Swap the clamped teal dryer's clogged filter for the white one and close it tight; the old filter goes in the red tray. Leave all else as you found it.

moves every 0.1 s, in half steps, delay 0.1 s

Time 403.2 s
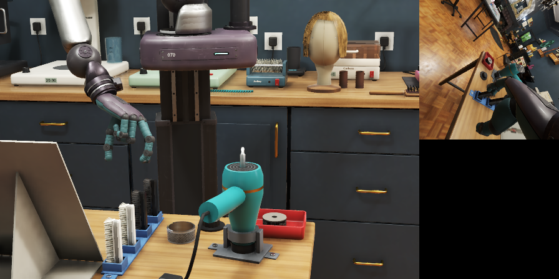C514 R450595581493595470592494460074t515502624i524592626m506592626r490540566l479539560e401480656

R375508437502522499500
R388538445500522500500
R410564455500520500500
R438578469500516500500
R463576482501514502500
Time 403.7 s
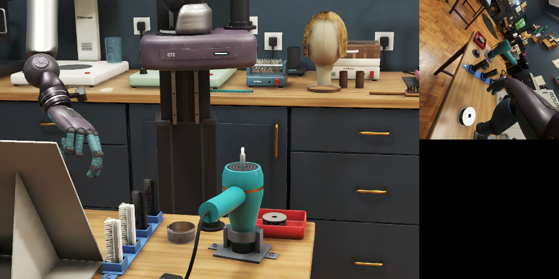C514 R427601570489595472585494447074t515502624i524592626m506592626r490540566l479539560e400485655

R485560492501510502500
R495540497
R502522499
hold
hold
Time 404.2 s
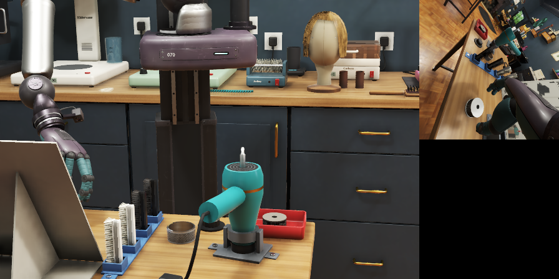C514 R423611568488595473582494443074t515502624i524592626m506592626r490540566l479539560e397496653

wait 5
R503498501
hold
hold
R503518501t500511500i499489500m500488500
R500536500500502500500
R500550500t500511500i500490500m500488500
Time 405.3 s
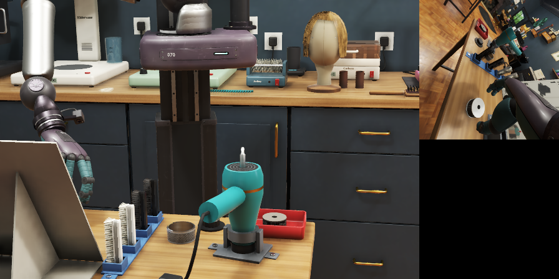C514 R423613568487595473582495443063t515508625i524586626m506586626r490540566l479539560e397497652

R503552501t500510500i500489500m500487500
R503540501t500509500i500488500m500489500
R503526501t500509500i500494500m500494500
R501514502t501500500i500499500m500498499
Rt502506499i500498499m500496498r500500499l500500499
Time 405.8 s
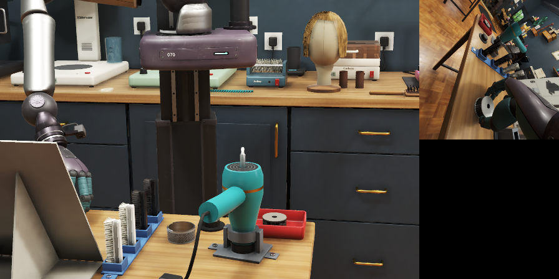C514 R423621568487595473581494442042t514516625i524574626m506574626r490540566l479539560e396505652

Rt502510498i499495499m500494498r500500497l501500497
R500502500t501513498i499495499m500494498
Rt501513498i499494499m500493498r500500497l501501497
Ri499493499r500500497l501500497
Rr500500497l500500498
Rr500500497l500500498
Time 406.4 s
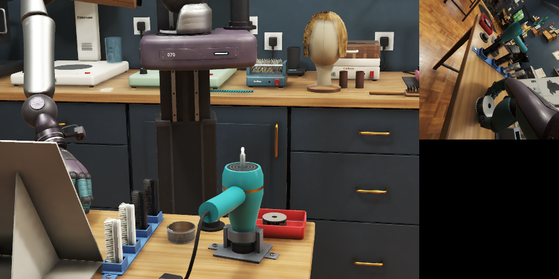C514 R423622568487595473581495442041t515517624i524573626m506573625r490540561l479539555e396506652

hold
Rr500501497l500501498
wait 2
R503492501r499501498l500501499
R503482501
R503464501t501510499i500495499m500494499r500501499l500501499
R504446501t500509499i500496499m500495499r500502499l500501499
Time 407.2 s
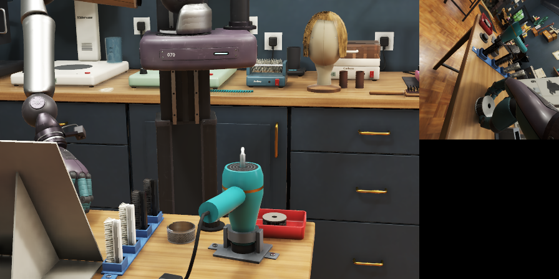C514 R423621568487595473581495442041t515516624i524573626m506573625r490542557l478541552e396505652

R523430507500496500500e509430501
R547418515500494500500
R579416523500492500500
R602420531500490500500
R620426536500490500500
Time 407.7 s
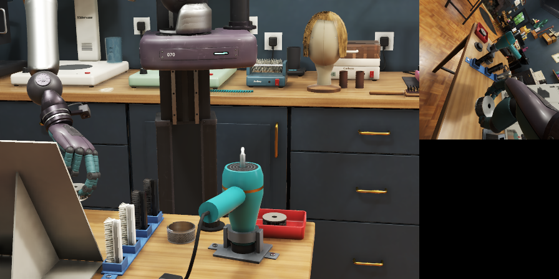C514 R429608570488595473583495444042t515516624i524573625m506573625r490543556l478542551e398492653

R627432536500490500500
R630434534500490500500
R631436530500488500500
R631436515500488500500
R630436499500488500500
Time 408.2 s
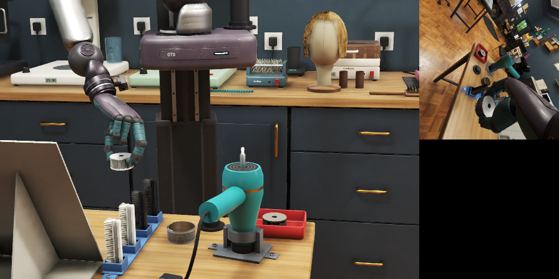C514 R454593576489595472587495450042t515516624i524573625m506573625r490543556l478542551e402479651

R626436473499490498500
R618438448499490498500
R608442424500490500500
R599446408500490500500
R592450398500490500500
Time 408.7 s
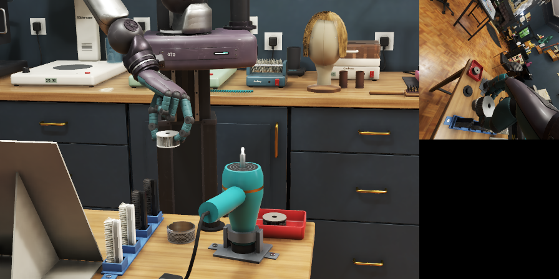C514 R479581570492595471590495457042t515516624i524573625m506573625r490543556l478542551e410468632

R588450393499490498500
R587450391499490498500
R587450391497488499500
R585452391498488501500
R582458394498490501500e606472431
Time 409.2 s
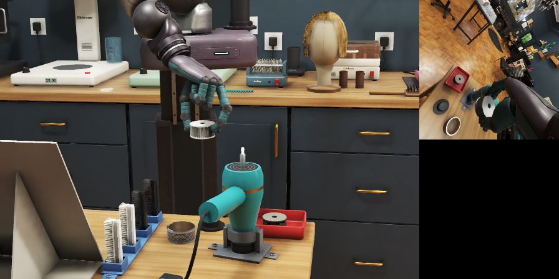C514 R495572550494596471593495463042t515516624i524573625m506573625r490543556l478542551e429458611

R572468404500492500500e596484438
R564482417499492498500e579498444
R545500442e550512453
R528516464t501511498i499495499e526522462
R514524483498498501500t501510498e506524473
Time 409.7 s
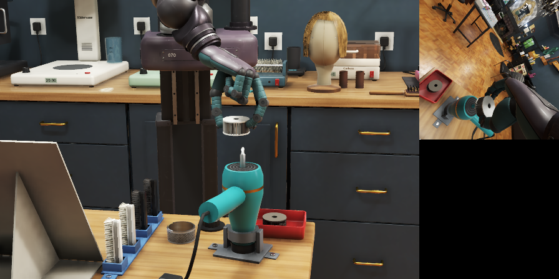C514 R511565528496596471595495470042t515516624i524573625m506573625r490543556l478542551e447455598

R505522494t500510499
R500514500
R498506501t501512499m500494499
R498502501t501513498i499495499
Rt501512499
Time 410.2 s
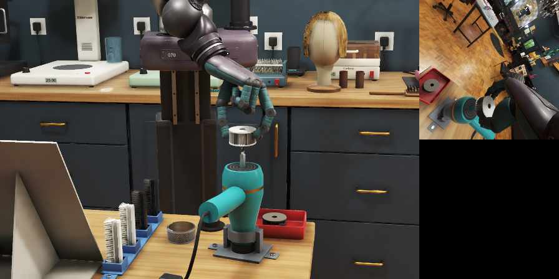C514 R513569526496595470595495471042t515516624i524573625m506573625r490543556l478542551e447458594

Rt501510499i499496500m500495499
hold
hold
hold
hold
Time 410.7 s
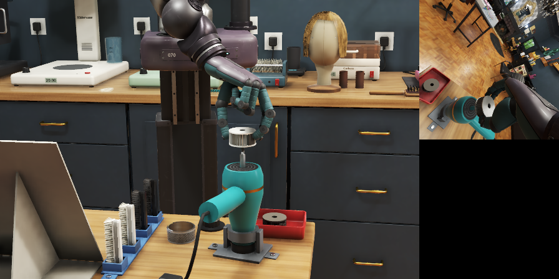C514 R513570526496595470595495471042t515516625i524573626m506573626r490543556l478542551e447459594

R497498503
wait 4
R501500502
R503502501
R503504501t499510499
R503508501
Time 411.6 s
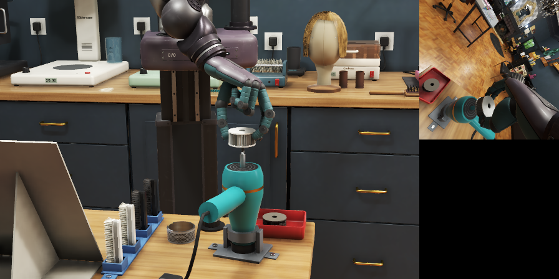C514 R513570526496595470595495471042t515516625i524573626m506573626r490543556l478542551e447459594

R501510502
R501512502
R499512503
R499514503
R499514503
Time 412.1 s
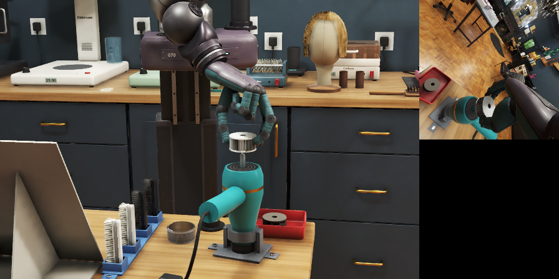C514 R513572526496595470595495471042t514516625i524573626m506573626r490543556l478542551e446461593

R499514503
R498512501t501510499
R501512502
R501512502
R501514502
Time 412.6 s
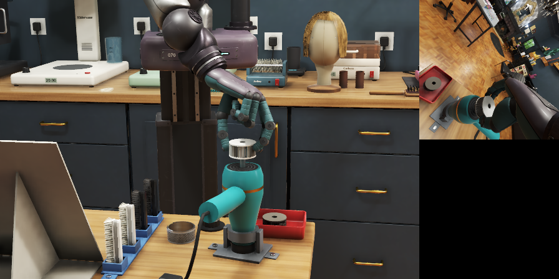C514 R513575525496595470595495471042t514516625i524573626m506573626r490543556l478542551e445463591

R499512503
R499512503
R499512503
R501514502
R501514502
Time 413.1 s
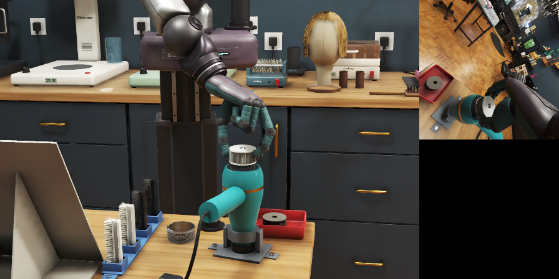C514 R513578526496595470595495471042t514516625i524573626m506573626r490543556l478542551e444466590

R501514502
R499510503
hold
hold
hold
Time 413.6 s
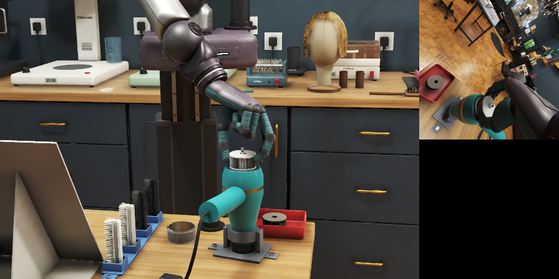C514 R513580526496595470595495471042t514516625i524573626m506573626r490543556l478542551e444468589

Rt501505499i500498499m500497499
R501498502t501500500i501500500m500499500
Rt500498500i500502500m500502500
R501496502t500496500i500505500m500505500
R499488503t500491500i499512500m500513500r500499502l500499501
R499478503t500482499i500520499m500521499r500496504l501497503
R499458503t500487500i500516500m500516500r500499505l500499504
R495442504r500499503l500499503
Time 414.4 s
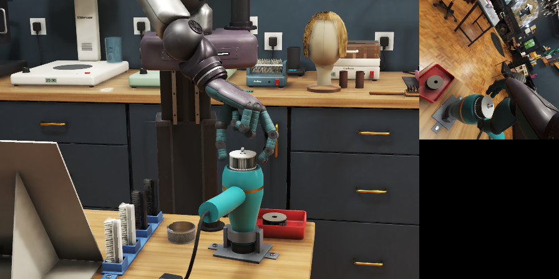C514 R513579525496595470595495471065t514506625i524586626m506586626r490542558l478540552e444467589

R477434514500506500500m500502500r500501505l501500505
R452438528500512500500
R423462543500518500500t501501500l501500504
R404492553500520500500r500500502
R398526557500522500500
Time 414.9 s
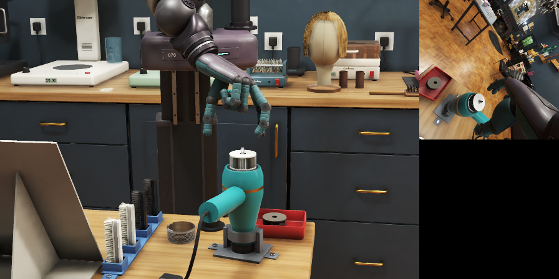C514 R507568529494595470594495466082t515498625i524595626m506595626r490541564l479539558e443457599

R402554554500522500500r500499501
R418580547500522500500
R436600537500522500500
R456614526498522501500e418626494
R471622520498522501500e431640486
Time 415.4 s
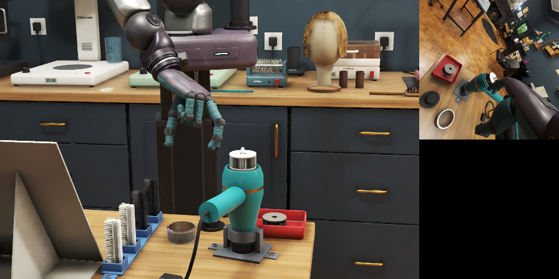C514 R488579539490595472587495451081t515499625i524595626m506595626r490540566l479539560e425466607

R481620514500522500500e441644487
R488614510500520500500e457638489
R494598506501516502500e468618493
R497580505499514503500e480600496
R499556504
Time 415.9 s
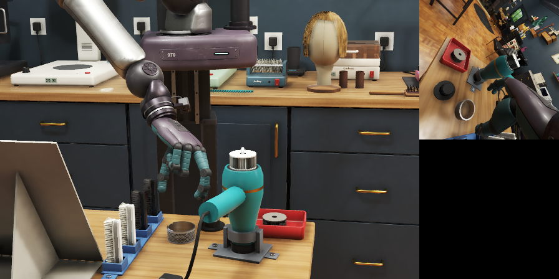C514 R484603541486595473579494439081t515499625i524595626m506595626r490540566l479540560e413494605

R501538502498506501500
R501520502
R501510502500502500500
hold
hold
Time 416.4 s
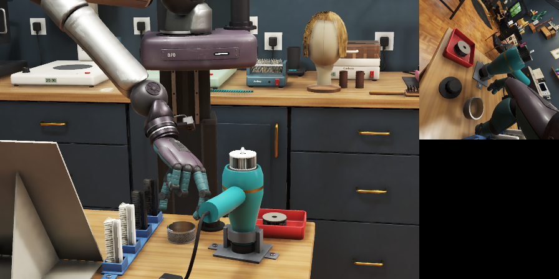C514 R483611542484595473577495436081t515499625i524595626m506595626r490540566l479539560e411504605

hold
R501518502t500505500i500495500m500495500
R501536504t500511500i500489500m500489500
R501552504t500511500m500489500
R501552504t500510500i500490500m500488500
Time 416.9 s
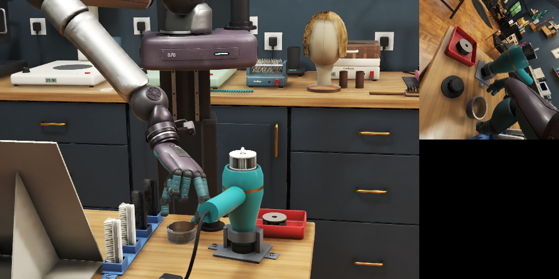C514 R483615542484595474576495436066t515506625i524587626m506587626r490540566l479539560e411507604

R501542502t500510500i500489500m500488500
R501526502t500510500i500489500m500493500
R499514503t500497500i500494500m500500499
Rt501502499i500500499m500498499
Rt502508499i499498499m500496499r500500498l500500498
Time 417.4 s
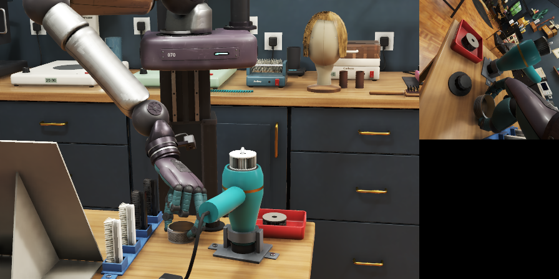C514 R483622542484595474576495436051t514511625i524577626m506578625r490540566l479539560e411514604

Rt502514499i499497499m500494499r500500497
Rt501511499l501500497
Rt500512499i500493500m500493499r500500497
Rr500500497l501501498
Rl500500498
Rt501512499i499494499r500500497l500500498
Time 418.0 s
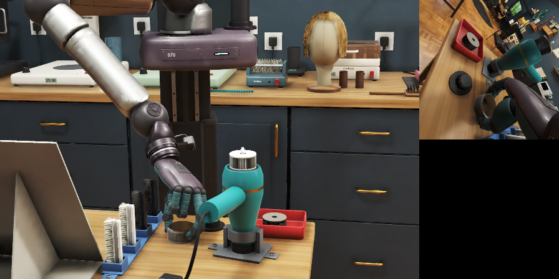C514 R483622542484595474576495436048t515514624i524577626m506577625r490540562l479540556e411515605

hold
Rr500501497l500501498
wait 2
R501492502r499501498l500501498
R501480502
R503462501e496470501
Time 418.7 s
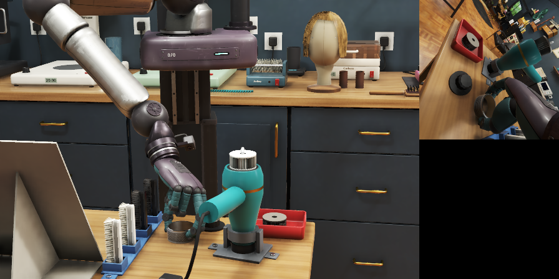C514 R483622542484595474576495436048t515513625i524577625m506576625r490541557l478541552e411515605

R502446499r500502499e500450500
R504426499500494500500
R506406498500488500500
R511388496500484500500
R515376495500482500500
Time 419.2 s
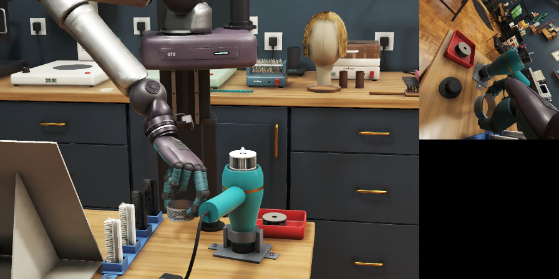C514 R484608542485595473579495438048t515513625i524577625m506576625r490543555l478542551e412503604

R521370493500480500500
R524368490500478500500
R529368487500478500500
R538372482500478500500
R553382475500478500500
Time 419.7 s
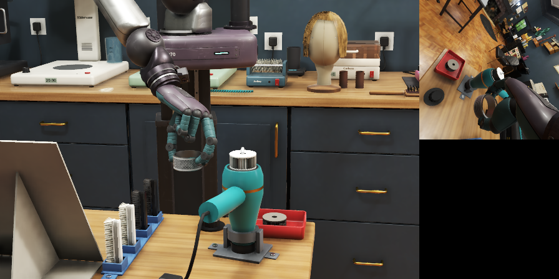C514 R488582539489595471587495450048t515513625i524577625m506576625r490543555l478542551e421472605

R569398466500478500500
R585424457500480500500
R595452449500480500500e594464460
R590482453500482500500e580492448
R578504461500486500500e561512447
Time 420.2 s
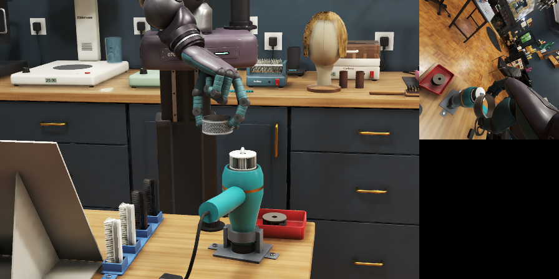C514 R502566532493595470593495463048t515513625i524577625m506576625r490543555l478542551e440454603

R553518475499490498500e532524456
R529526487499492498500e512530465
R511526494e499528475
R504524501e494524481
R501516502e494516489
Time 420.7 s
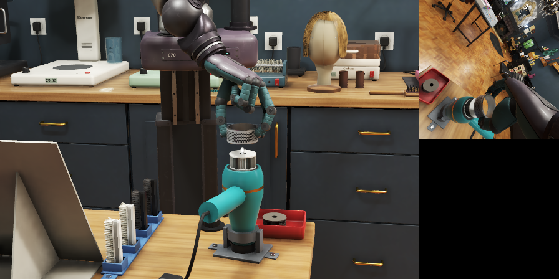C514 R513569526496595470595495470048t515513625i524577625m506576625r490543555l478542551e447458595

Re496512493
R498502501
hold
hold
hold
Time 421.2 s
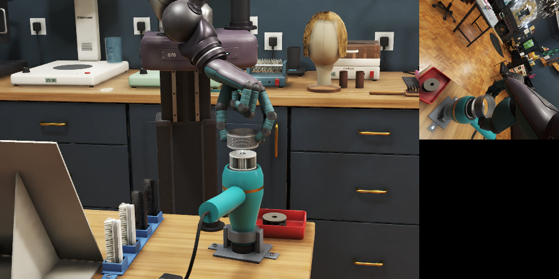C514 R513571526496595469595494470048t515513625i524577625m506576625r490543555l478542551e446460593

hold
R500500500
R499504498
R499508498
R500510500
R499512503
R499512503
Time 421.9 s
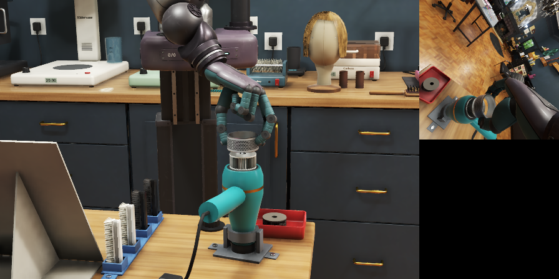C514 R513572525496595469595494470048t515513625i524577625m506576625r490543555l478542551e446461593

R499510503
R501508502
hold
R501504502
hold
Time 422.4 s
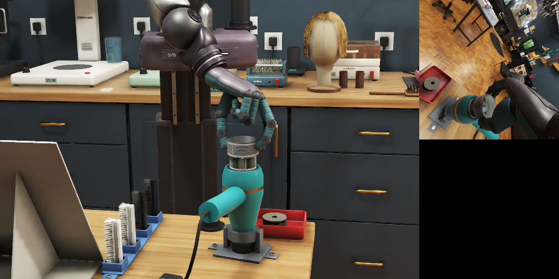C514 R513574525496595469595494470048t515513625i524577625m506576625r490543555l478542551e445463592

R499504503
R499506503
R499510503
R499512503t500512499m500493498
R499512503
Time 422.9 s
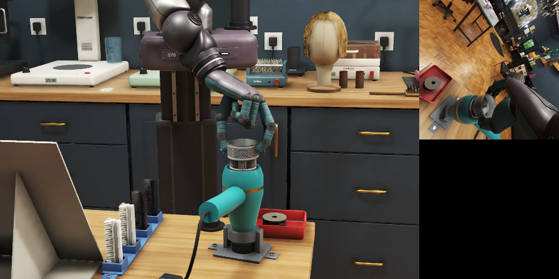C514 R513576525496595469595494470048t515513625i524577625m506576625r490543555l478542551e445464591

R499512503
R501512502
R501514502
R501514502
R499514503
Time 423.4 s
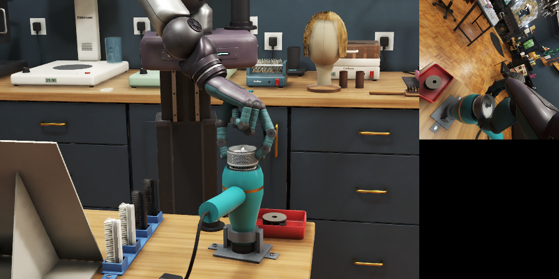C514 R513579525496595469595494470048t515513625i524577625m506576625r490543555l478542551e444467590

R499512503
hold
hold
hold
Rt500509499i500497500m500495499
Rt500503500i500499500m500498500
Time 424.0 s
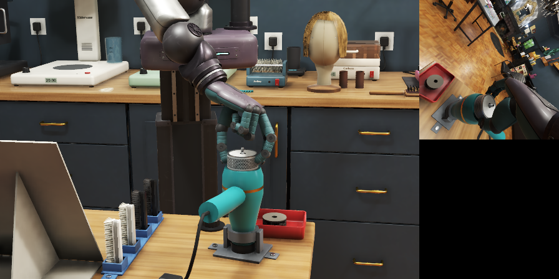C514 R513581525496595469595494470048t515513625i524577625m506576625r490543555l478542551e443469589

R499498503t500499500i500501500m500501500
R501496502t500497500i500503500m500503500
R501488502t501495500i500505500m500505500
R501478502t501490500i500511500m500513500r500498504l500498504
R501458502t500494500i500509500m500510500l500499503
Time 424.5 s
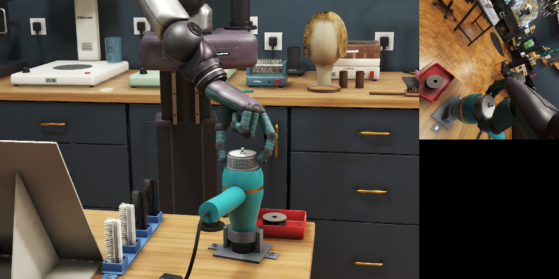C514 R513580525496595469595494470055t515510625i524580626m506579625r490543555l478542551e443468589

R498444507500498500500t500498500r500498507l501498506
R487450525504484501500r500500504
R473472548511470501500r500500502l500500503
R464504564515458500500r500500502l500500502
R458528574515454500500r500500502
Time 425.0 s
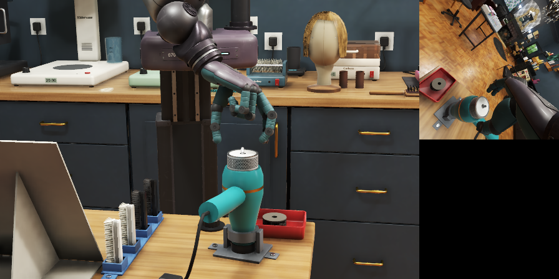C514 R511572530499596472598496480069t515505625i524589626m506589625r490541563l478539558e444461594

R459546576515452502500e474524498
R459556576516452503500r500500502l501500501e484528488
R462562573516452503500e493534479
R465568568516452505500r500499501e498540473
R469574562514452506500r500499501e506548465
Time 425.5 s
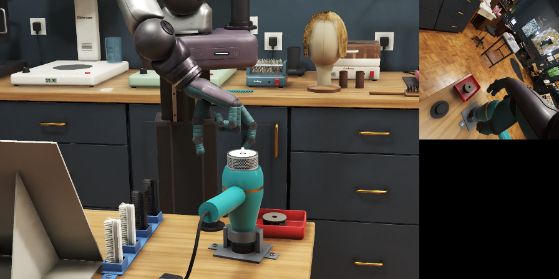C514 R503582545505598483599497513069t515505625i524589626m506589625r490541565l479539559e439465594

R471580555515452508500
R477588547515452508500
R481592540513452508500
R488590529511454509500
R491584519509458510500
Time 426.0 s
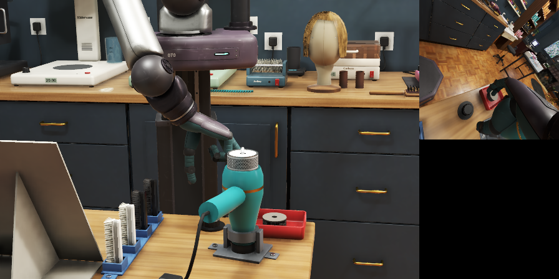C514 R498598555505600494591499542069t515505625i524589626m506589625r490540566l479539560e441476586

R495566512509468508500
R498548507506478506500
R499526503503488503500
R499512503501494502500
hold
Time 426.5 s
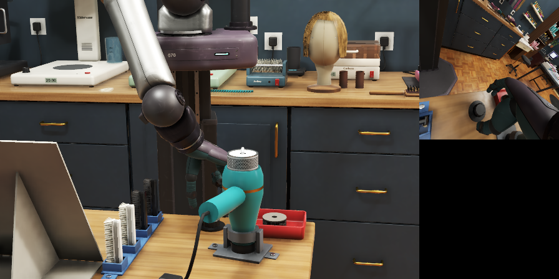C514 R497611557500600500579500561069t515505625i524589626m506589625r490540566l479539560e448487578

R501500502
hold
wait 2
R502518499t500505500i500495500m500494500
R503536497t500511500i500489500m500488500
R503552497t500511500i500489500m500488500
